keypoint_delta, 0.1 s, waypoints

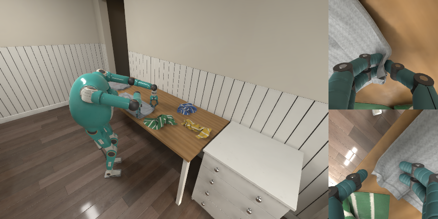R -241 832 1214, 1 99 -11, 0 11 99, 52, tips 0 -35 145, 12 34 146, -12 34 147. L -83 813 1387, 0 100 -1, 100 0 1, 0, tips 0 8 143, 12 -8 144, -12 -8 144. Base. Camera 1666, 2 52 85, 100 -5 0

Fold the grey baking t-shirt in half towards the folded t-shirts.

R500509501499502498499501507t500501500i500500500m500499499 L499500500502501501502501500t500476485i500518491m500518491 B500500500
